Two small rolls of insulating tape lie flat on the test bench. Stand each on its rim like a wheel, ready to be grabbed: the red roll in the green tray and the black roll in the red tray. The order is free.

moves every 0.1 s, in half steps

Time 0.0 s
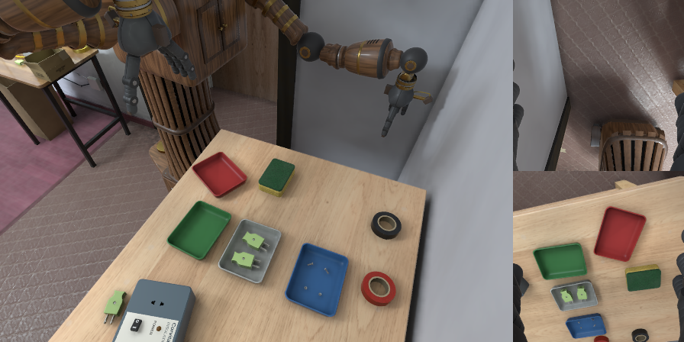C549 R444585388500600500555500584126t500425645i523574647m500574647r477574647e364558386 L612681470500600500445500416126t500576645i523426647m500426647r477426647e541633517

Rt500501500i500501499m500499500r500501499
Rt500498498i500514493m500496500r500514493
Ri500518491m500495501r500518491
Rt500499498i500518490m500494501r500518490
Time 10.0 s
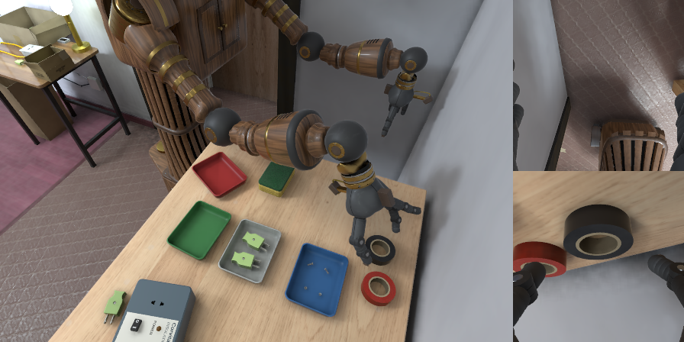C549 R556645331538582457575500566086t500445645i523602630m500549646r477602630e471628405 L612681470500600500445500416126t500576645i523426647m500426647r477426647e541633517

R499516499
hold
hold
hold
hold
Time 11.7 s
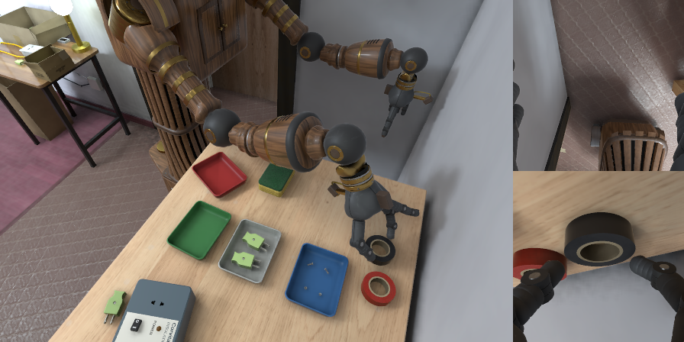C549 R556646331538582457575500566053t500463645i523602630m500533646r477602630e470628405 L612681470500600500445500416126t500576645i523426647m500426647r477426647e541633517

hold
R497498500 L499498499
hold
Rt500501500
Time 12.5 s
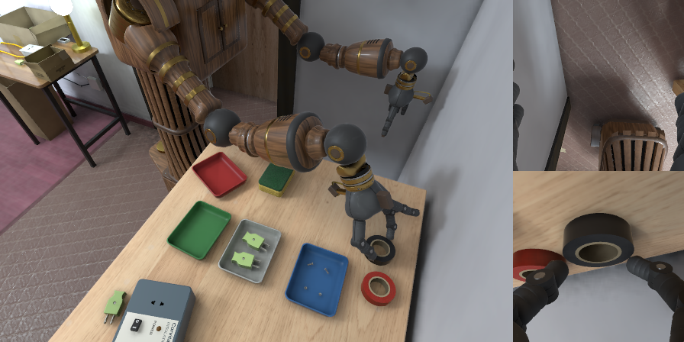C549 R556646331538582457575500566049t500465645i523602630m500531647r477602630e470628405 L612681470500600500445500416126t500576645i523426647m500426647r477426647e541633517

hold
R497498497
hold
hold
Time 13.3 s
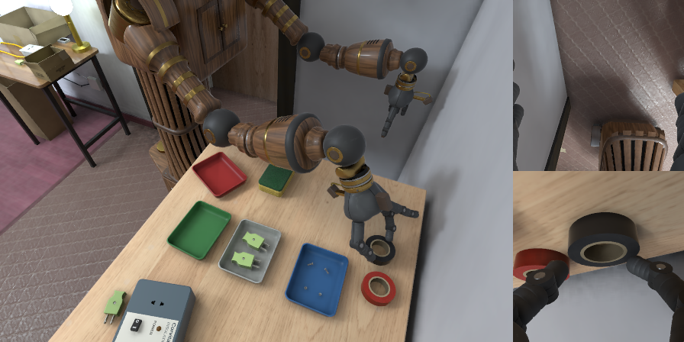C549 R555646330538582457575500566048t500465645i523602630m500531647r477602630e470628405 L612681470500600500445500416126t500576645i523426647m500426647r477426647e541633516

R499498501 L500498500
R503500503 L501500501
R504500502
hold
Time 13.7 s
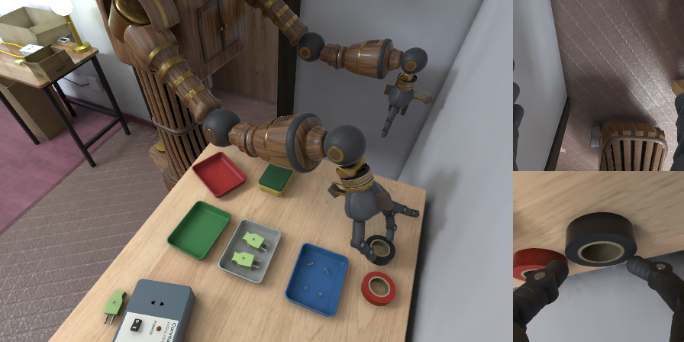C549 R556646330538582457575500566048t500465645i523602630m500531647r477602630e470628405 L612681470500600500445500416126t500576645i523426647m500426647r477426647e541633517

hold
L500498500
hold
Rt500481500m500517500
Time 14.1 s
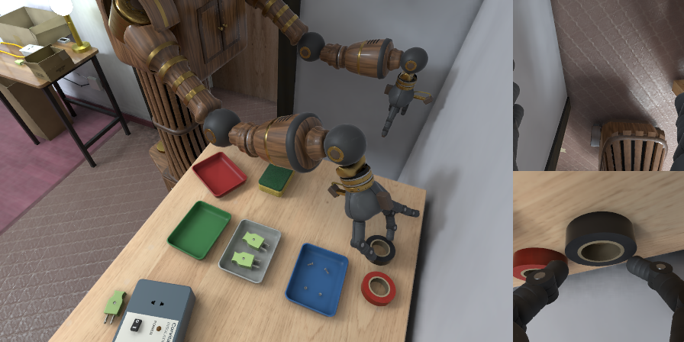C549 R556646330538582457575500566049t500465645i523602630m500532647r477602630e470628405 L612681470500600500445500416126t500576645i523426647m500426647r477426647e541633517

L499500499
Rm500516500
hold
hold
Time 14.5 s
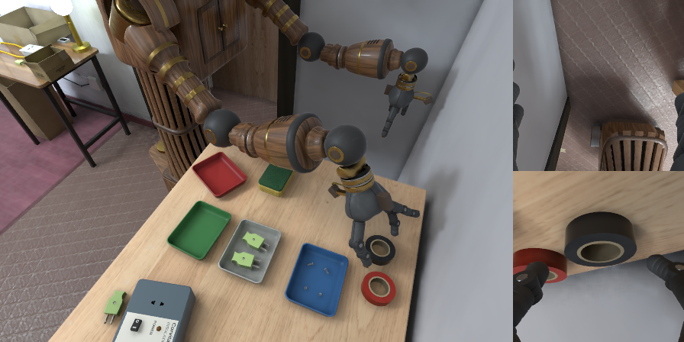C549 R556646330538582457575500567083t500447645i523602630m500549647r477602630e470628405 L613681470500600500445500416126t500576645i523426647m500426647r477426647e541633517

R499498501
L499498501
R497500497t500499500 L499500499
L500500497
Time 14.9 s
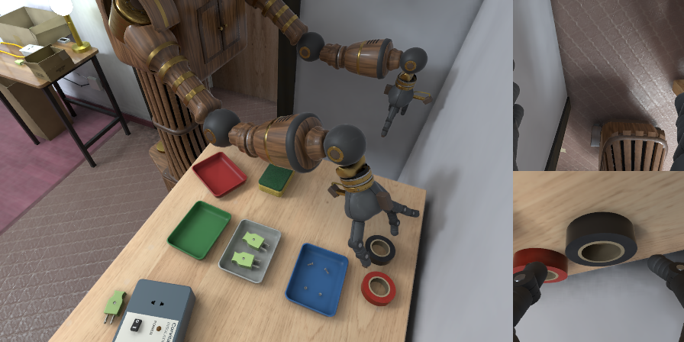C549 R556646330538582457575500566085t500447645i523602630m500549647r477602630e470628405 L612681470500600500445500416126t500576645i523426647m500426647r477426647e541633517

hold
hold
hold
hold
hold
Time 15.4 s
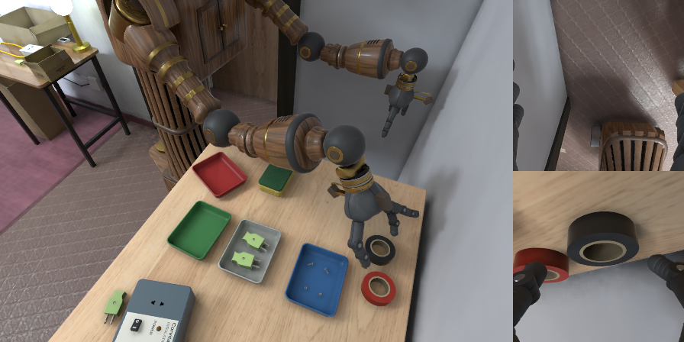C549 R555646330538582457575500566085t500446645i523602630m500549647r477602630e470628405 L612681469500600500445500416126t500576645i523426647m500426647r477426647e541633516

R503498503
R503498506
R498498504
R499498501 L499496501
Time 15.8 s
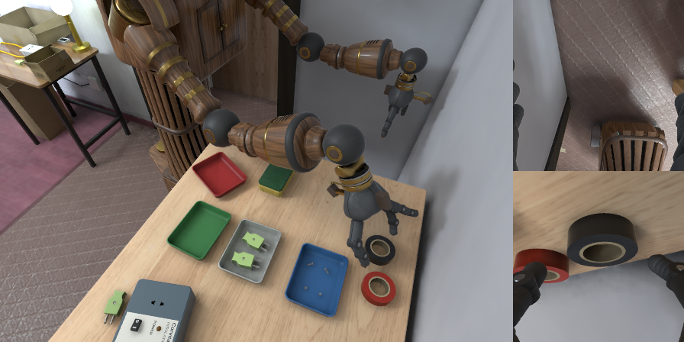C549 R555646330538582457575500566085t500446645i523602630m500549647r477602630e470629405 L612681470500600500445500416126t500576645i523426647m500426647r477426647e541633516

hold
R504500502
R503500503 L503500503
R500506506
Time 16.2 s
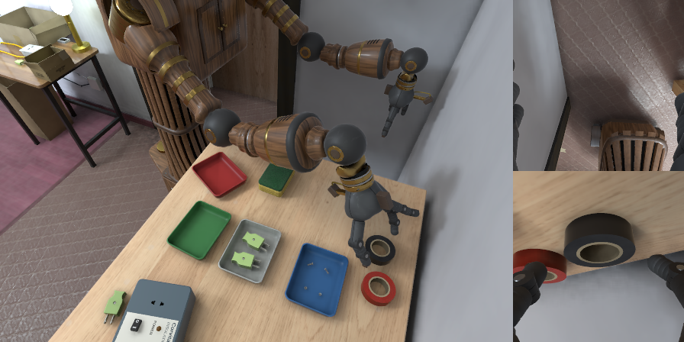C549 R556646331538582457575500567085t500446645i523602630m500549647r477602630e470628405 L613681470500600500445500416126t500576645i523426647m500426647r477426647e541633517

R496512507
R494516508
R494516505
R496512501 L499500499
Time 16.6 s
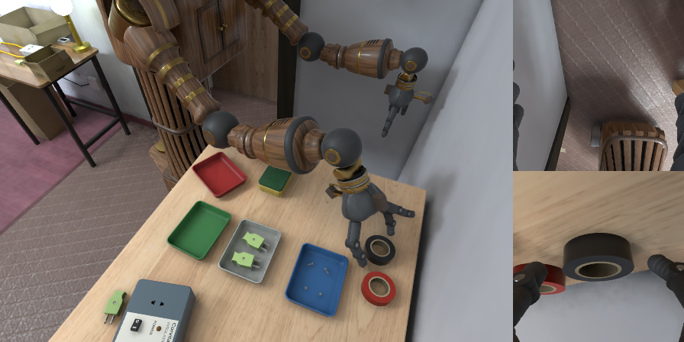C549 R555650332538582457575500567085t500446645i523602630m500549647r477602630e469631406 L612681470500600500445500416126t500576645i523426647m500426647r477426647e541633517

R497506500
R499504501
hold
hold
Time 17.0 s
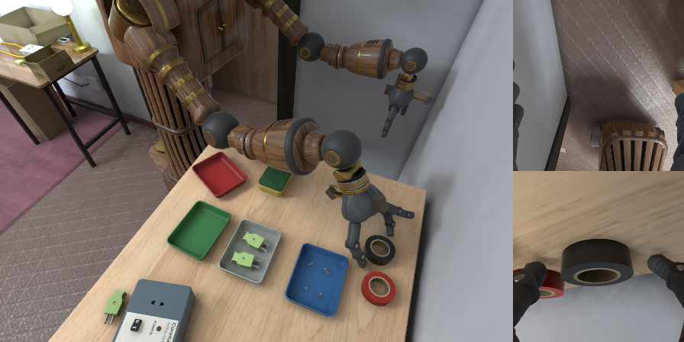C549 R555651332538582457575500567085t500446645i523602630m500549647r477602630e469632407 L612681470500600500445500416126t500576645i523426647m500426647r477426647e541633517

hold
L499498499
R497500497 L500500497
Rt500518500m500483500
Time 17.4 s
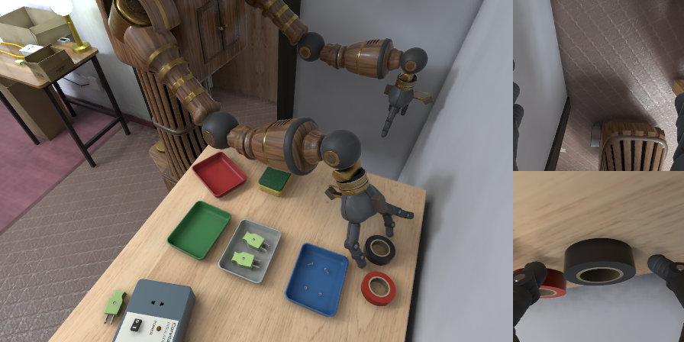C549 R555651332538582457575500566085t500446645i523602630m500549647r477602630e469632406 L612681470500600500445500416126t500576645i523426647m500426647r477426647e541633517

hold
Rm500484500
hold
Rt500506499m500494500
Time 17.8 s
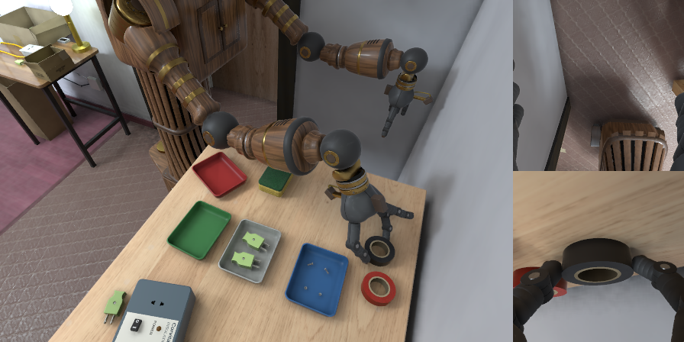C549 R555651332538582457575500566057t500461646i523602630m500535647r477602630e469632406 L612681469500600500445500416126t500576645i523426647m500426647r477426647e541633516

R503500503t500510498m500490499
Rt500513497m500487498
R497498503t500515496m500484497
R497498500t500515496m500482497 L500498500
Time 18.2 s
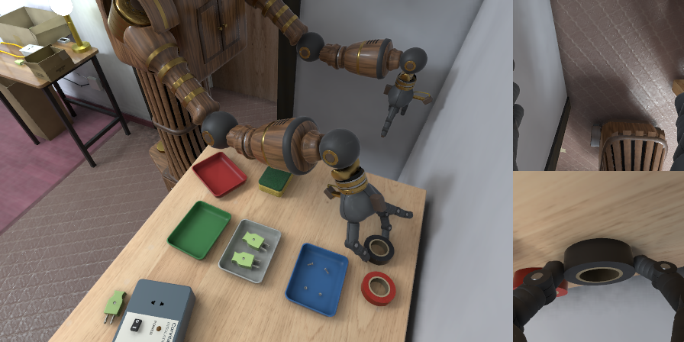C549 R554651332538582457575500566054t500464644i523602630m500536647r477602630e468632407 L612681470500600500445500416126t500576645i523426647m500426647r477426647e541633516

R503500500t500515497 L501500501
hold
hold
R500500500 L500498500
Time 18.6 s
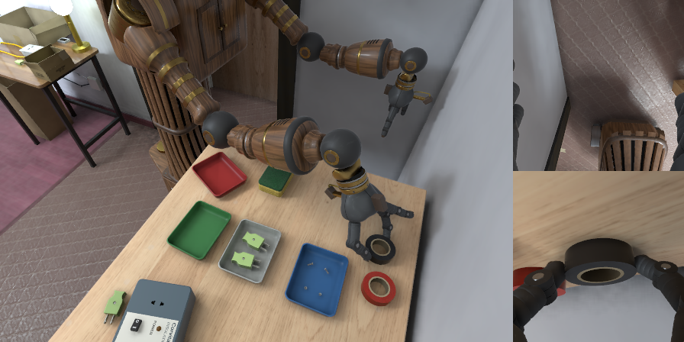C549 R555651332538582457575500567054t500465644i523602630m500536648r477602630e469631407 L612681470500600500445500416126t500576645i523426647m500426647r477426647e541633517

R494486497501502499500
R485462495507504496500
R469444493513506493500
R449438490520510489500
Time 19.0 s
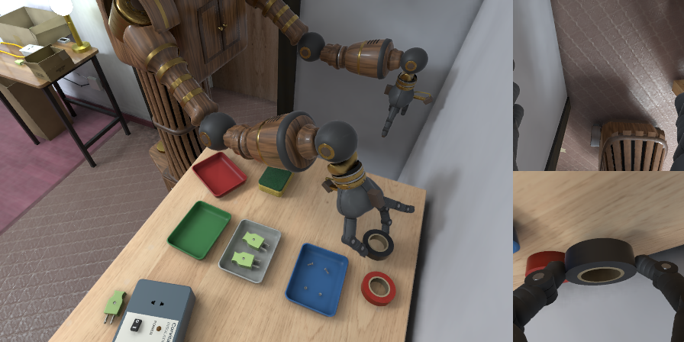C549 R550642331540583462577492563054t500465644i523602630m500537648r477602630e467630403 L612681470500600500445500416126t500576645i523426647m500426647r477426647e541633517

R437442488526514487500
R431450491532516487500 L499498499
R429456495533516486500
R425458499533516488500
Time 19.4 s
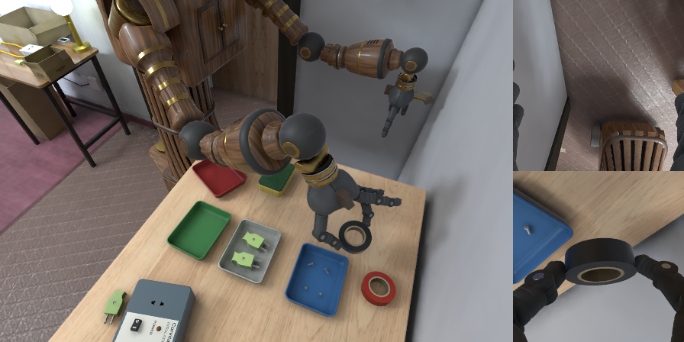C549 R536632330545586476582471550054t500465644i523602630m500537648r477602630e456628393 L612681469500600500445500416126t500576645i523426647m500426647r477426647e541633516

R423462503533516488500
R425466510534516490500
R422468516536514491500 L499498501
R422472519536514491500
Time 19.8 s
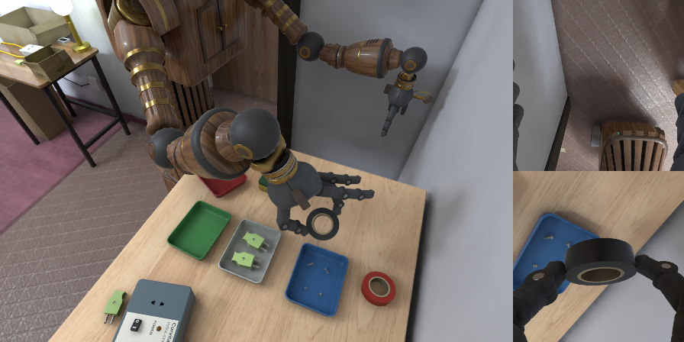C549 R519624333549587493584455531054t500465644i523602630m500537648r477602630e441625384 L612681470500600500445500416126t500576645i523426647m500426647r477426647e541633517

R423480523536512494500
R424484527537512496500
R425486534538510497500
R426490541538508500500 L499498501
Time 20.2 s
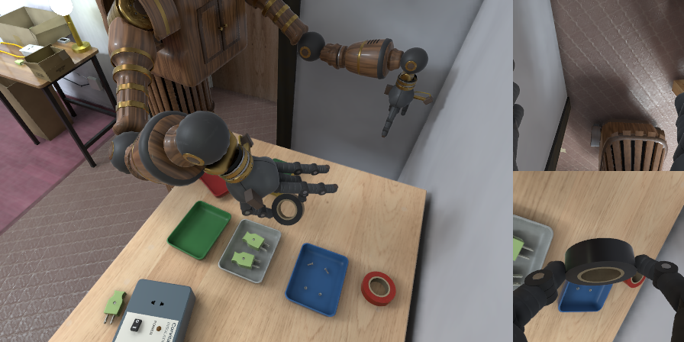C549 R503621340552585512584447510054t500465644i523602630m500537648r477602630e421622378 L612681470500600500445500416126t500576645i523426647m500426647r477426647e541633516

R432496547538508503500
R435500550539508504500
R437504553539506507500
R443508556538504508500
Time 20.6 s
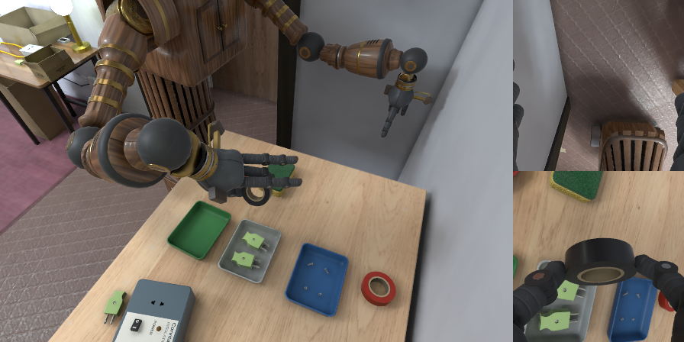C549 R488621351550581532586451491054t500465644i523602630m500537648r477602630e400616376 L612681469500600500445500416126t500576645i523426647m500426647r477426647e541633516

R447514558536502510500 L501500501
R451518559538502511500 L501500501
R454520559538502514500
R454522559536502515500
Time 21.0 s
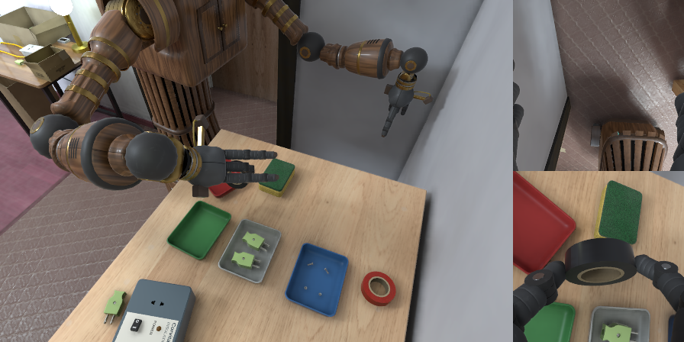C549 R478625365543574552590464477054t500465644i523602630m500537648r477602630e385608378 L612681470500600500445500416126t500576645i523426647m500426647r477426647e541633517

R457524559535502517500 L500500500
R458528558533500518500
R461530555533500518500
R467532550531500518500
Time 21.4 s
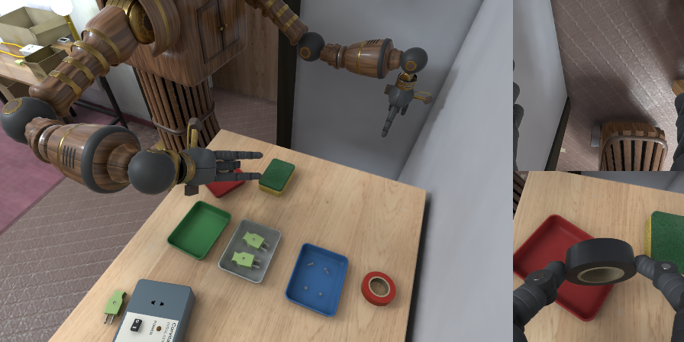C549 R469631378534564569594483470054t500465644i523602630m500537648r477602630e375598379 L612681470500600500445500416126t500576645i523426647m500426647r477426647e541633517

R473532542524500516500
R479532533519500512500
R486522524514500509500
R494510511
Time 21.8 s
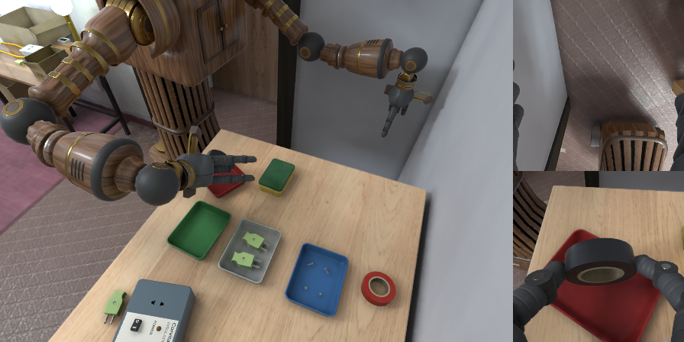C549 R465637384529557577595495468054t500465644i523602630m500537648r477602630e373599380 L612681470500600500445500416126t500576645i523426647m500426647r477426647e541633517

R499502501
hold
hold
hold
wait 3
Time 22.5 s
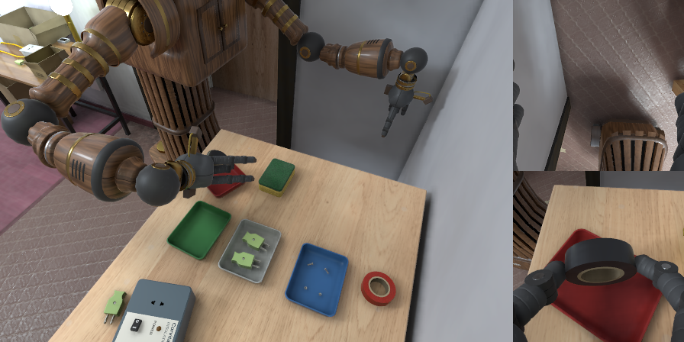C549 R465637384529557577595495468054t500465644i523602629m500537648r477602629e373600380 L612681470500600500445500416126t500576645i523426647m500426647r477426647e541633516

R499514499
R499526499
R499528499
R500524500
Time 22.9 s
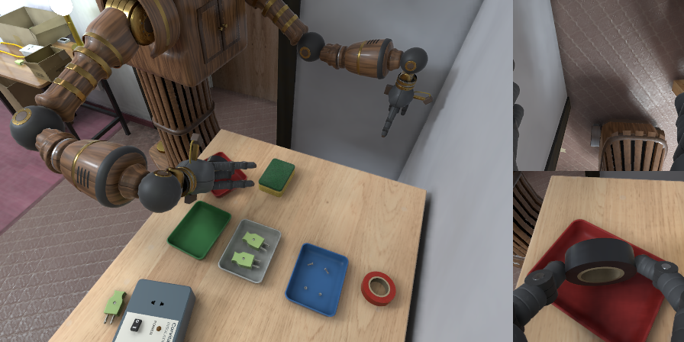C549 R465642384529557577595495468054t500465644i523602629m500537648r477602629e374605382 L612681470500600500445500416126t500576645i523426647m500426647r477426647e541633517

R500516500
R499510501
hold
R500502500
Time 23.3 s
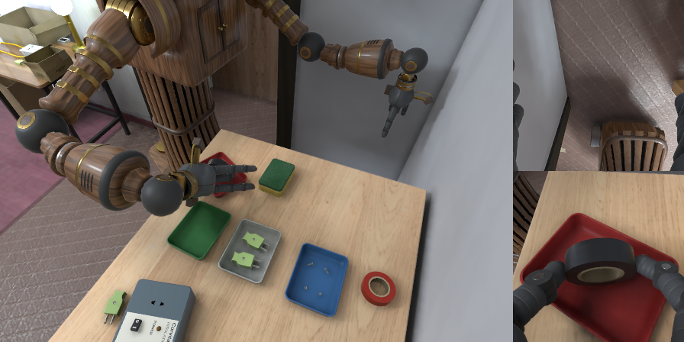C549 R465645384528557577595495469054t500465644i523602629m500537648r477602629e374608382 L612681470500600500445500416126t500576645i523426647m500426647r477426647e541633517

R499500501
hold
hold
hold
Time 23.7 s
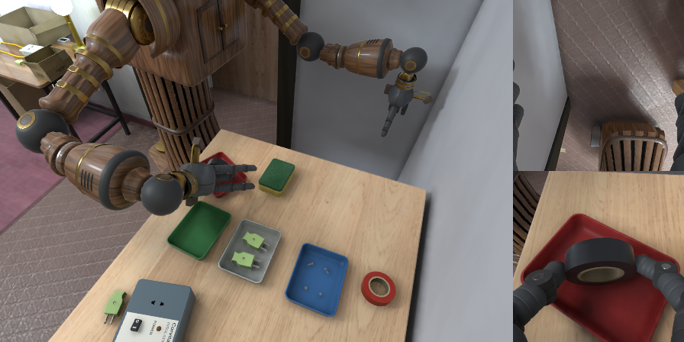C549 R465645384529557577595495469054t500465644i523602629m500537648r477602629e375608382 L612681470500600500445500416126t500576645i523426647m500426647r477426647e541633517

R499500499500500500500
Rt500481500m500516499
R500500500t500471497m500519499
Rt500471497m500519499
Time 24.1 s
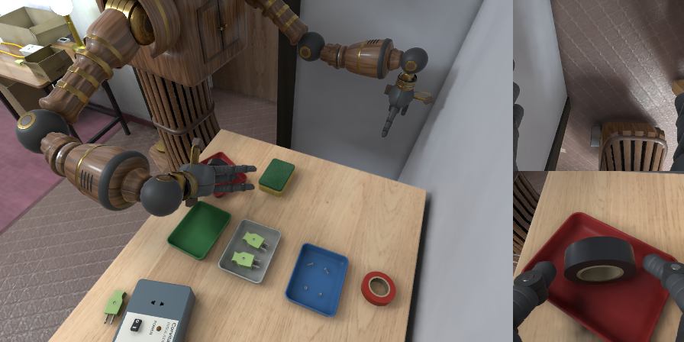C549 R465645384529557577595495469082t500449644i523602629m500549648r477602629e375608382 L612681470500600500445500416126t500576645i523426647m500426647r477426647e541633516

R501498501t500481498m500511499 L498500504
Rt500498500m500500499
Rt500506502m500495499
L500498500
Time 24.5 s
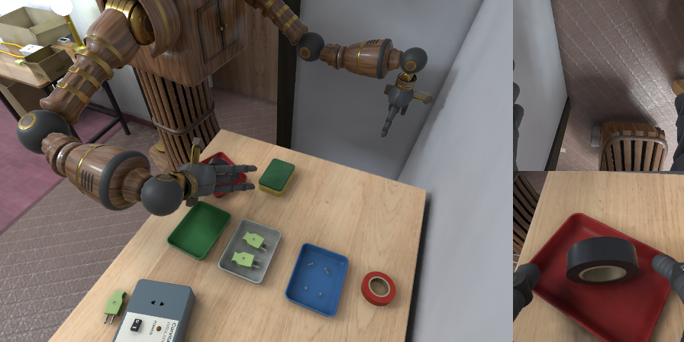C549 R465645384529557577595495469092t500442643i523602629m500552646r477602629e375608382 L612681470500600500445500416126t500576645i523426647m500426647r477426647e541633517

Rt500505502
hold
hold
R504474496
R510446488499500499500
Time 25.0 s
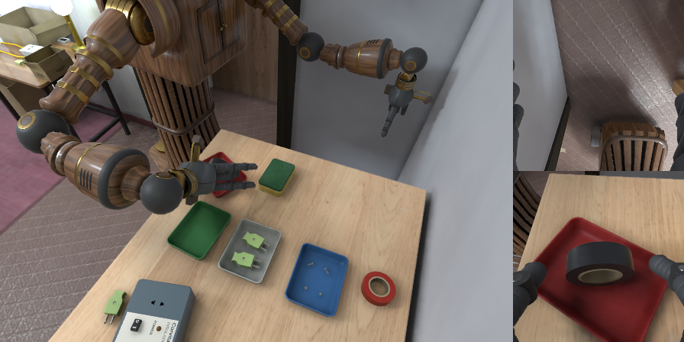C549 R466641383529557577595495469087t500446645i523603629m500550646r477603629e375608382 L612681470500600500445500416126t500576645i523426647m500426647r477426647e541633517

R516434474490498493500
R522436463484498485500
R527448458477498481500
R530462456472498479500 L500498500
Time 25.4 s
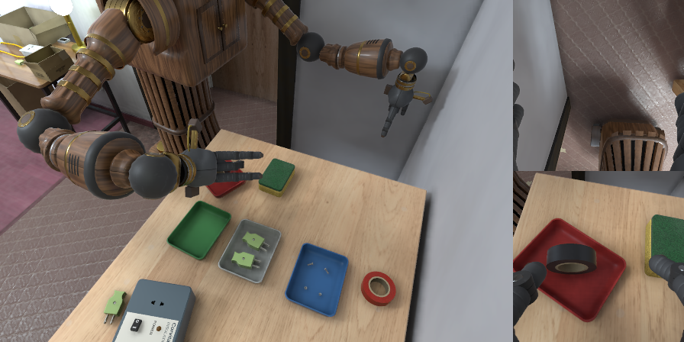C549 R471629374534564569594480472087t500446645i523603629m500550646r477603629e378606379 L612681470500600500445500416126t500576645i523426647m500426647r477426647e541633516

R536472453470498479500 L501500501
R540478452470496479500
R541480450468494481500
R541482448467494482500
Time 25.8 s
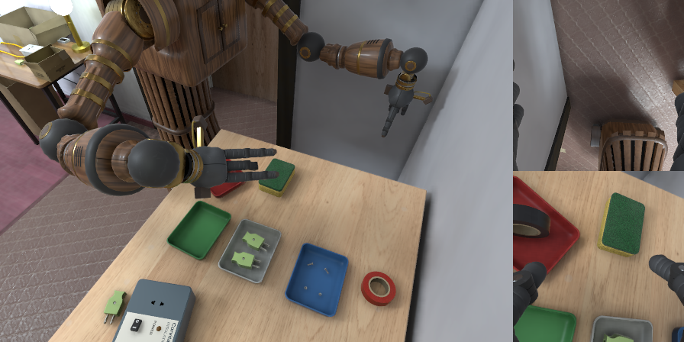C549 R480624363543573554590460483087t500446645i523603629m500550646r477603629e388611378 L612681470500600500445500416126t500576645i523426647m500426647r477426647e541633517

R543488446467494482500
R546492446467494485500
R548494446465494486500
R551496444465492486500
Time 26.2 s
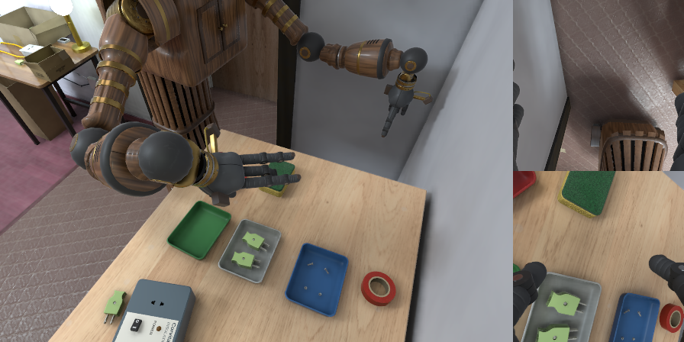C549 R491622351549579537585447499087t500446645i523603629m500550646r477603629e402617377 L612681470500600500445500416126t500576645i523426647m500426647r477426647e541633517

R554498444465490489500
R557502444465490492500
R558506445463490493500
R560510447465488495500
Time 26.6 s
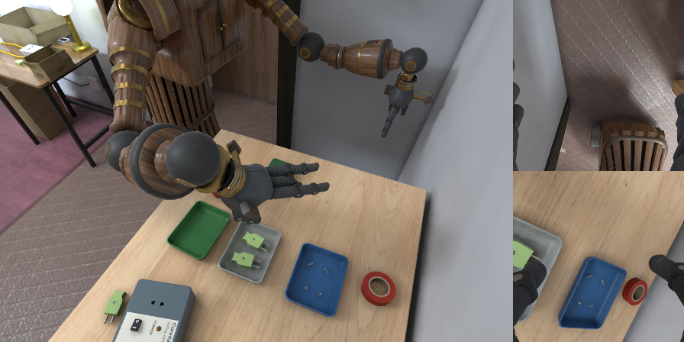C549 R503623338552583521581445521087t500446645i523603629m500550646r477603629e419620377 L612681470500600500445500416126t500576645i523426647m500426647r477426647e541633517

R561512448465486497500
R563514450463484499500
R561518454465484500500
R559520461466484502500
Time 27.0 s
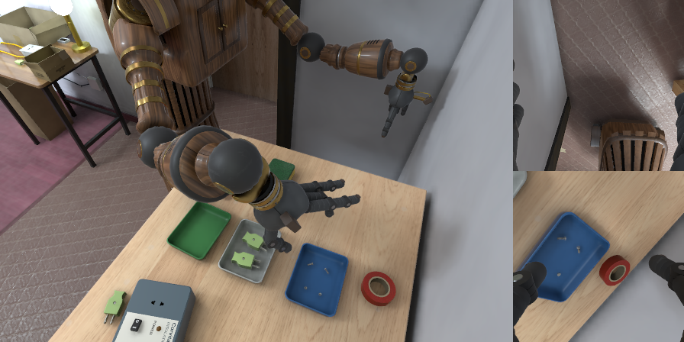C549 R517627327550586506576452544087t500446645i523603629m500550646r477603629e437620379 L612681470500600500445500416126t500576645i523426647m500426647r477426647e541633517

R556518464466482505500 L499496501
R555520465466482507500
R552522468469482507500
R548522475470480509500
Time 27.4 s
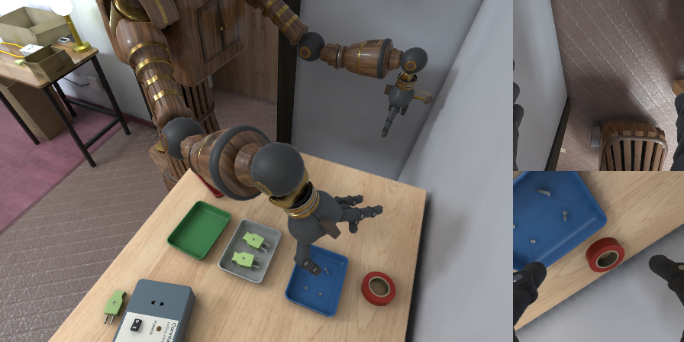C549 R529631320546588492570469564087t500446645i523603629m500550646r477603629e451617383 L612681470500600500445500416126t500576645i523426647m500426647r477426647e541633517

R543520479469480510500
R540520484470480512500
R536518491473480512500
R531516495476482512500 L500500500
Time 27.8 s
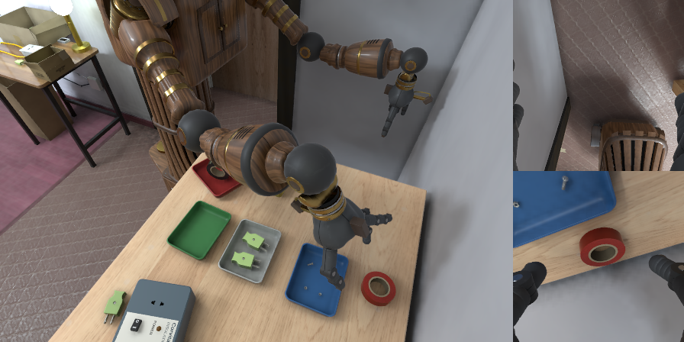C549 R538636317540589480561490579087t500446645i523603629m500550646r477603629e460615387 L612681470500600500445500416126t500576645i523426647m500426647r477426647e541633517

R526512498481484509500 L500500500
R516508499486488508500
R507504499490494504500
hold
